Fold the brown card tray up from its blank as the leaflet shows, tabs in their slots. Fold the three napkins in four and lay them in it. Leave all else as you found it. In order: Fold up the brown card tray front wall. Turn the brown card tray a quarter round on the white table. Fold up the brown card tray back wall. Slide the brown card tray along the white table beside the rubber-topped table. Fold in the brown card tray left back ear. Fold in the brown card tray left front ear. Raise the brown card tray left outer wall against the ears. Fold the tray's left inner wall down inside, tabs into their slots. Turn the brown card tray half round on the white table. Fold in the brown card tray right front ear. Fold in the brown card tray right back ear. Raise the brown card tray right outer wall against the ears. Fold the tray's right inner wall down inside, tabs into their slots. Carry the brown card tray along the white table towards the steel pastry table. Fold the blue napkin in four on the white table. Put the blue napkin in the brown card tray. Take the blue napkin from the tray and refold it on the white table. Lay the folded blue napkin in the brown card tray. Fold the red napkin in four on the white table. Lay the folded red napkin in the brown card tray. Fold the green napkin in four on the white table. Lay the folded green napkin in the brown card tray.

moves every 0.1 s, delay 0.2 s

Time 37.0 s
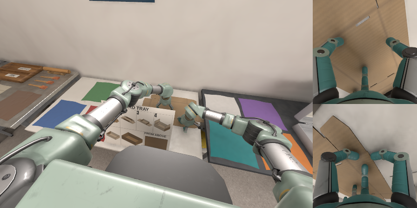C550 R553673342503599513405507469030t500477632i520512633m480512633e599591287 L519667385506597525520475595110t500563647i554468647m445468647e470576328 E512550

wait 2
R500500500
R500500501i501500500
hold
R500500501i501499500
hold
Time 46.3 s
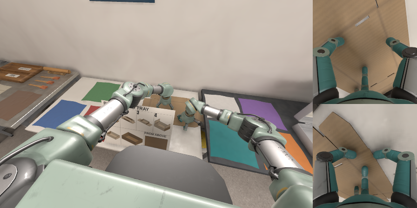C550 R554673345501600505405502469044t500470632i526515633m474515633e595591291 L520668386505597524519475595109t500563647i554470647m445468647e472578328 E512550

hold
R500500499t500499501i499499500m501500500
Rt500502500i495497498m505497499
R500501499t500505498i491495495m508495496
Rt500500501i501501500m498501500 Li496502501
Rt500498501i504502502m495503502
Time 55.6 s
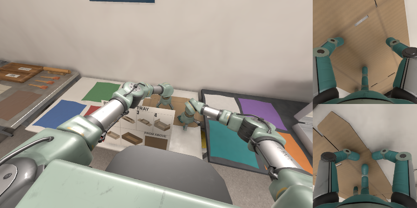C550 R553674345501600506405503468029t500478631i522513632m482510630e595591291 L520668386505597524520475595110t500563647i555469647m446469646e472578328 E512550

R501497502
Rt500502500i493495497m502499500
R499499500500500500500t500503499m503498499
Rt500503499i491494496m504498499
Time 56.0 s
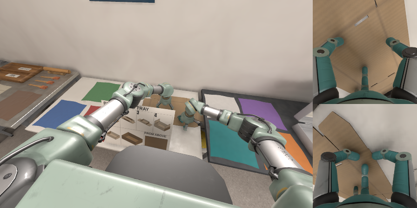C550 R553673345501600506405503468029t500478631i522514633m482510630e595591291 L520668386505597524520475595110t500563647i555469647m446469646e472578327 E512550

Rt500503499i491495496m504498498 L498511497m500497501
R500499501t500503499i491495495m504498498
Rt500504499i490495495m504497498
Rt500495503i501501501m493504504
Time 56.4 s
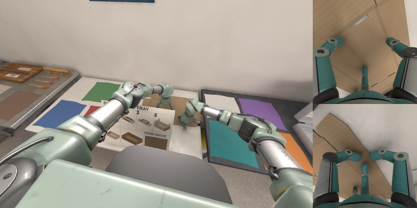C550 R553674344501600505405503468021t500482630i519511632m487508629e595591291 L520668386505597524520475595109t500563647i555468646m446469646e472578328 E512550

Ri503502501 Lm500497501
R500497503i503503502
Ri502502501 Lm499496501
R499497500i501501500
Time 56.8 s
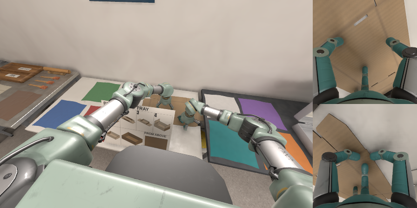C550 R554673345501600506405503468027t500478632i519511632m482510632e595591290 L520668386505597524520475595109t500563647i555468646m446469647e472578327 E512550

hold
R499497500i499499500 Lm499496501
R500497500 Li500496501
hold
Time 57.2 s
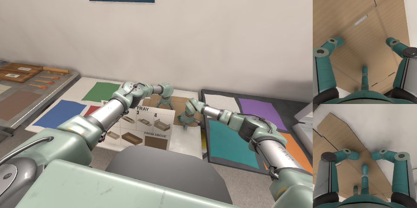C550 R553673345501600506405503468030t500477633i521512633m480511632e595590291 L520668386506597524520475595110t500563647i555468646m446469647e472578327 E512550

R500497500
hold
Lm499495500
hold
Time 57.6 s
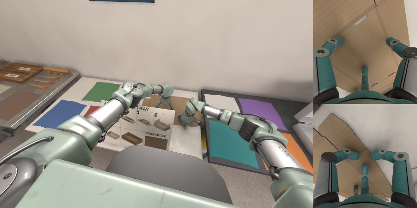C550 R554672345501600506405503468029t500477633i520511633m480511632e595590291 L520667386505597524520475595110t500563647i555468647m446469647e472578327 E512550

hold
R502489496 Li500497500
R506481492500501500500
R510475488500505500500 Lm498495500
R513477486499510500500
R515480485498513501500
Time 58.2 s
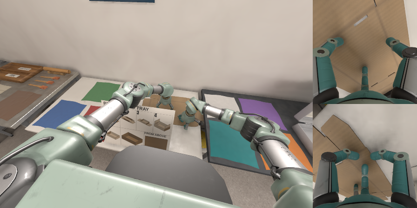C550 R554670344501600506405503468029t500477633i520511633m480511632e597589290 L520668386505597524520475595110t500563647i555468647m446469647e472578327 E512550

R517482485498515501500
R518483484498515501500
R518484484498516501500 Li500498501
R518484484498516501500 Lm498495500
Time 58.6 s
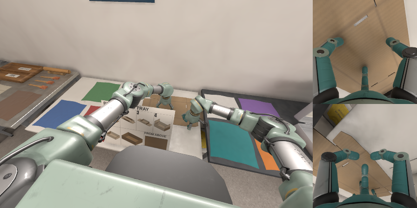C550 R559663339501600505402502481029t500477633i520511633m480511632e604585287 L520668386505597524520475595110t500563647i554468646m446469647e472578327 E512550

R518484484498516501500
R518485484498515501500
R518484484498515501500
R518484485498515500500 Lm498495499
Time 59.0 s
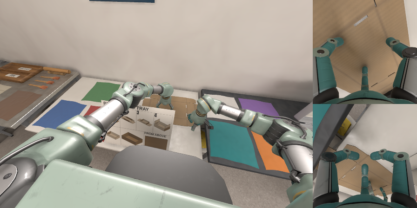C550 R565658334501600503400501499029t500477633i520511633m480511632e611583282 L520668386505597524520475595110t500563647i555468647m446469647e472578327 E512550

R517485485498514500500
R512489489499510500500
Li500498501m498494500
hold
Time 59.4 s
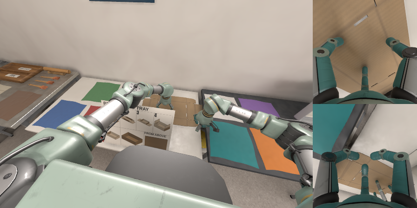C550 R571653329501600501401500516029t500477633i520511633m480511632e617581277 L519668386505597524520475595110t500563647i555468647m446469646e472578327 E512550

hold
hold
Rt500503502i500500502m500500502 Lm498494501
Rt500517506i503503511m500500510
Rt500534506i496500518m504497518
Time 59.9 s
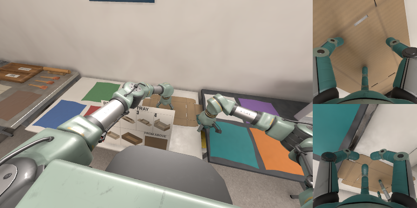C550 R573651327500600500402500520029t500477633i520511633m480511632e619580276 L519668386505597525520475595110t500563647i555468647m446469646e473578327 E512550

Rt500547498i492500518m505496519
Rt500538492i492499511 Li500498500m497493500
Rt500522491i493498504
Rt500507496i495498500m504497500
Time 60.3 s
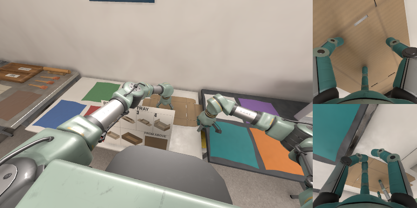C550 R573651327500600500402500520021t500509641i520514651m480511651e619580276 L520668386505597524519475595110t500563647i555468647m446469647e472578327 E512550

Rt500500501i496498499m503498499
Rt500494504i493495491m507496491
Rt500479512i498495476m504499476 Li500499501
Rt500475512i504498460m497502461
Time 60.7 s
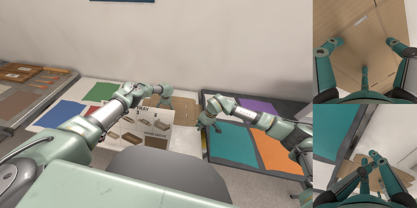C550 R573651327500600500402500520027t500529634i513512655m485508655e619580276 L520668386505597524519475595110t500563647i555468646m446469646e472578327 E512550

Rt500477510i509502466m493505466
Rt500481508
Ri502503488m498504488
Rt500496501i502502495
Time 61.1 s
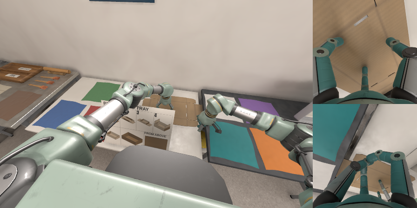C550 R573651327500600500402500520015t500518639i514505628m486504627e619580276 L519668386505597524519475595110t500563647i555468646m446469646e472578327 E512550

Rt500498500m498501497 Lm497493500
Rt500495502i502501503m498501503 Li499499501
Rt500476507i509505520m491505520
Rt500453508i529517536m471517536
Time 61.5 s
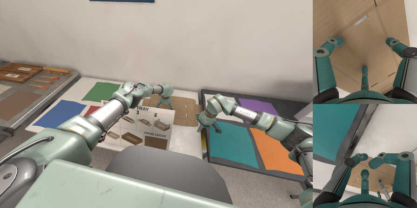C550 R573651327500600500402500520008t500500647i516509609m484509609e619580276 L519668386505597524519475595110t500563647i555468646m446469646e472578327 E512550

Rt500435501i543525533m457525533
Rt500443494i545526517m455526517 Lm497492500
hold
Rt500483495
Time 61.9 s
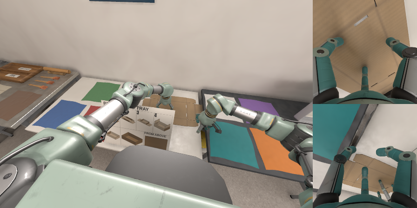C550 R573651327500600500402500520077t500455655i541524644m459524644e619580276 L519668386505597524519475595110t500563647i555468646m446469647e472578327 E512550

Rt500494497i505503499m495503499
Lm496492500
Rt500499499 L496511496 B500500499
L493511495501500500500 B501500496
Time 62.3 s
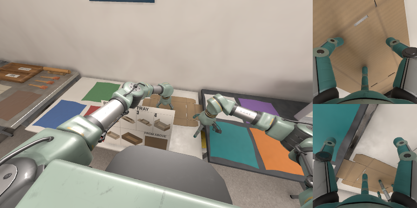C550 R573651327500600500402500520142t500419647i570540647m430540647e619580276 L519668386505597524519475595110t500563647i555468646m446469647e472578327 E512550

L487511495501499500500 B502500491
L482512494501498500500i500500501 B503501486
L477512494502497500500 B503501483
L473512493502496500500 B504501480
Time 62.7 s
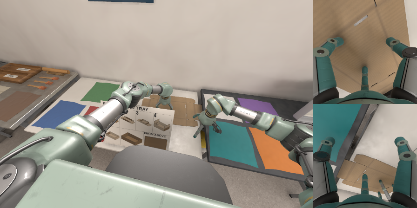C550 R573651327500600500402500520142t500418646i571541647m429541647e619580276 L518668386505597524518475595110t500563647i555468647m446469647e471577328 E512550

L470512493502495501500i498501501 B504501478
L469512492501495501500i497501501m494492499 B505501477
L471512492501495501500m493492499 B504501478
L473512492501496500500i496502501 B504501481
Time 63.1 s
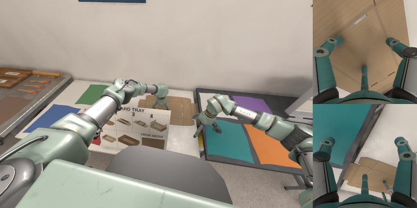C550 R573651327500600501402500520142t500418646i571541647m429541647e619580276 L510667386504597525514475596110t500563647i556467646m447468647e462574331 E512550

L477512492501496500500m492493499 B503501484
L481512493i495502501e489500500 B503501488
L487511494502498501500m491492499e496503500 B502500492
L493511495i495502502e500505499
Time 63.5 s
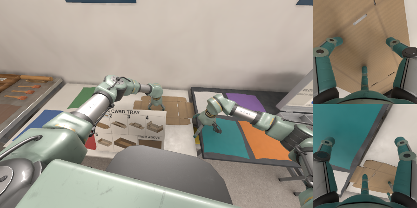C550 R573651327500600500402500520142t500418646i571541647m429541647e619580276 L501668384503597524509475597110t500563646i556468646m447469647e453572333 E512550

L496512496e502508498
hold
L499511496
hold
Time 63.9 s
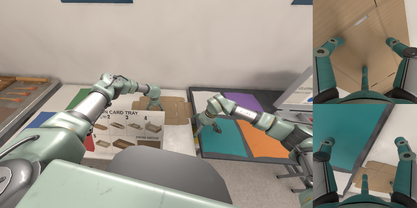C550 R573651327500600500402500520142t500418646i571541647m429541647e619580276 L498667384502597525507475597110t500563646i554469647m445469647e451570333 E512550

hold
Li498501501
hold
Lm494491499
hold
L499511496501501500500i499500501
Lm495491499
Rt500503500i498499500m502499500
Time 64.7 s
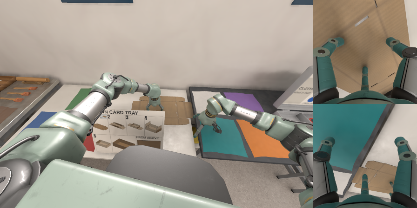C550 R573651327500600500402500520142t500418646i571541647m429541647e619580276 L498667384502597525506475597109t500563647i554469647m445469647e451570333 E512550

R504497500500496500500t500511500i491495500m509495500
R510494500500490500500t500513500i490494500m510494500
R515491500500485500500t500511500i491494500m510494500
R518490500500483500500t500501501i499499501m501499501 Li499499500m497494499
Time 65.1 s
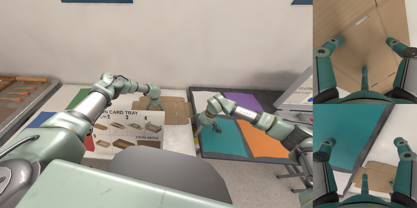C550 R573651327500600500402500520140t500422647i568539647m432539647e619580276 L498667383502597524507475597111t500563647i554469647m444467646e451570333 E512550

R518490500500483500500t500507502i488493502m512493502 L498511497m498495500
R519490500500483500500t500498500i497499500m503498500 Lm499497500
R518490499500482500500t500500499i499500499m501500499
R518490499500482500500t500500498i503502498m497502498 Li498498501m502500501
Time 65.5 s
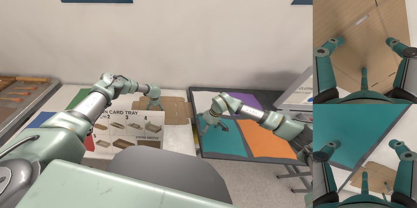C550 R578649327500600500400500504123t500430647i561535648m440535647e622576274 L498667383502597524507476597112t500563646i555470647m442464646e451570333 E512550

R518490499500482500500t500511501i487492500m513492500 Lm502501502
R518490500500482500500t500501500i501500499m499500499 Li498497501m503502502
R518490501500483499500t500499500i503501500 Lm504503502
R518490500499483499500i507504499m493504499 Lm505504502
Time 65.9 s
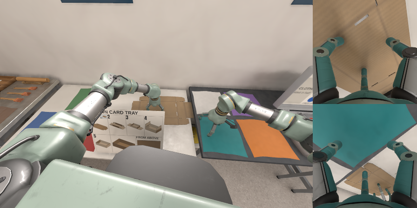C550 R585646327500600501402500482111t500435647i555532647m446532647e626572271 L498668383502597524507476597114t500563646i555470646m441463645e451570333 E512550

R518490500499483499500 Lm505505502
R518489500499482500500 Li498496501m506506502
R518490500500482500500 Lm507506502
R518490500500482500500 Li497495501m507507502
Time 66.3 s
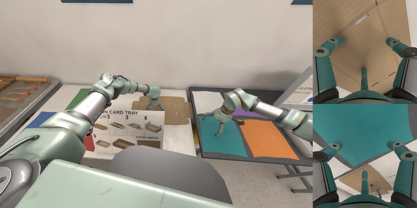C550 R591642327500600500407500463115t500434647i557533647m443532646e628568269 L498668383503597524508476597113t500563646i555470646m442464646e451570333 E512550

R519490500500483500500 Lm508508502
R518490500500483500500 Lm509508502
R513492500500487500500 Li497494501m509509502
R507495499500492500500 Li496494501m510509502
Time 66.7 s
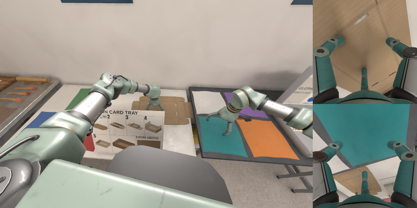C550 R597640327500600500417500444115t500434647i557533647m443533646e630565267 L498668383503597524508476597113t500563646i555470646m442465646e451570333 E512550

R502497500 Lm511510502
Li496493501m510509502
Lm510508502
Lm509506502
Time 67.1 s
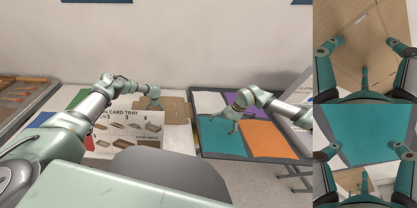C550 R601638326500600500424500435115t500434647i557533647m443533646e631563265 L498668383502597524508476597111t500563647i556470646m444468646e451570333 E512550

Li495493501
Li495492501
R498500500 Lm506502502
R496500501500498501500 Lm505501501
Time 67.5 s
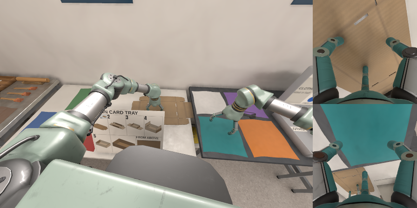C550 R601638326500600500424500435115t500434647i557533647m443533646e631563265 L498667383502597524508476597108t500563647i555470647m447472647e451570333 E512550

R493501501501497503500 Lm504500501
R488501503501495505500 Lm503499501
R484502504502493507500e499502501
R479503505503490510500e498504502 Li496493500m502498501
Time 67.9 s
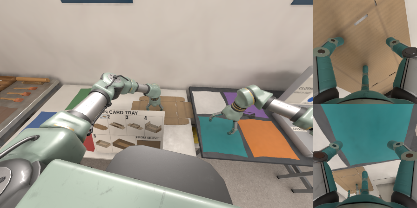C550 R600638327498600500425499433115t500434647i557533647m443533646e631563265 L498667383502597525508475597107t500563647i555469647m448472647e451570333 E512550

R474503506505488512500e499504500 Lm502497501
R470502508506487514500e498506501 Lm501497501
R466501509508486516500e498507501 Lm501496500
R462499511510486518500e498509500 Lm500496500
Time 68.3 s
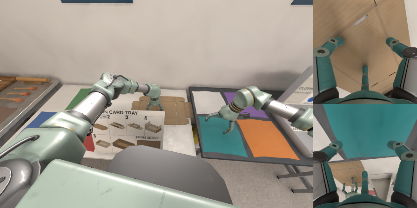C550 R593639328487599503434494426115t500434647i557533647m443533646e631564265 L498667384502597525508475597107t500563647i555468647m448472647e451570333 E512550

R459497513513486520500e498511499 Lm500495500
R457493516516486521500e498512499 Lm500495500
R457490519518486522500e498512498 L498511496m499495500
R457486522521488523500e497514499 Lm499495500
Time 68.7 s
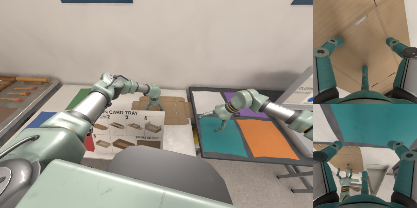C550 R580639332466593511448491415115t500434647i557533647m443533646e631567265 L498668384502597525508475597108t500563646i554468647m447471647e451570333 E512550

R459481525524490523500e497513499 Lm499494500
R463476528527493522500e497513499
R468472530530495519500e497514498 Li497495501m498494501
R474469533532498517500e498513496 Lm498493501
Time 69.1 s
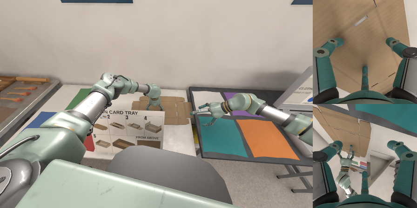C550 R566634340441577525462501407115t500434647i557533647m443533646e630571264 L498667384502597525507475597108t500563646i554467646m447470646e451570333 E512550

R481466535535501513500e497513498 L498512496i498496501m497493501
R489465536536504509500e498510498 Li498496500
R497465535538507504500e499509496
R504467533537510498500e499508497 Lm496492500
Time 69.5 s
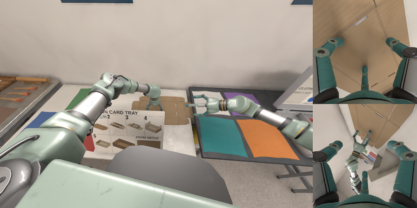C550 R558625350429555544463524410115t500434647i557533647m443533646e630574263 L498667384502597525507475597108t500563646i554467647m447470647e451570333 E512550

R510471530535512492500e499507497
R515475526532513486500 Li498497501m495492500
R519480521529514482500e500502498 Li499497501m495492499
R521486517525514478500e501500498
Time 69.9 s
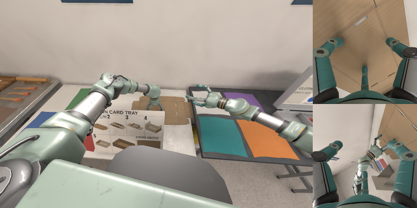C550 R560612363436529571456562435115t500434647i557533647m443533646e630576262 L498667384502597525507475597108t500563646i554467646m447470647e451570333 E512550

R523492513520514474500e500502499 L499512495i499498501m494491499
R523498509515514470500e500502499
R524504505511513467500e500500500
R524508501507512466500e501498500 Li499498501m493491499
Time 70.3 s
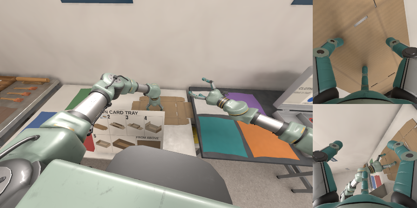C550 R568608370454521587467586462115t500434647i557533647m443533646e630576261 L498667384502597525507475597108t500563646i554467646m447470647e451570333 E512550

R524512497503510464500e501498500
R524515494499508464500e501498500 Li500499501m492490499
R523518490495506463500e501497500
R522521487492504463500e501497500
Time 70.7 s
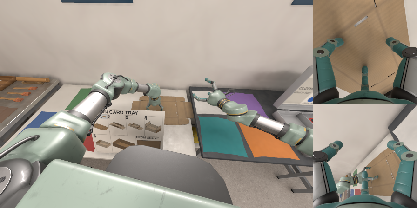C550 R577611370476527593498596471115t500434647i557533647m443533646e631575261 L498667384502597525507475597108t500563646i554467646m447470647e451570333 E512550

R520522483490501464500e500497501 Li500499501
R518523480488499465500e500499500 Lm491489498
R517522479486497466500e500498501
R515521477485496468500e500498501 Li501500501m490489498
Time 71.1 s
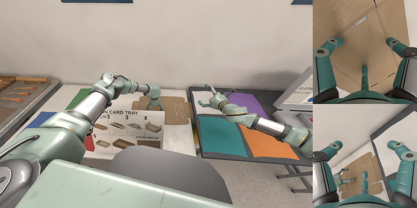C550 R584618365494542591535586463115t500434647i557533647m443533646e631575260 L498667384502597525507475597108t500563646i554468646m447470647e451570333 E512550

R513520477484494470500e500498501
R511518476484493473500e500498501
R509517477484492475500e500499501
R508515478485492478500e500499501 Lm493492499
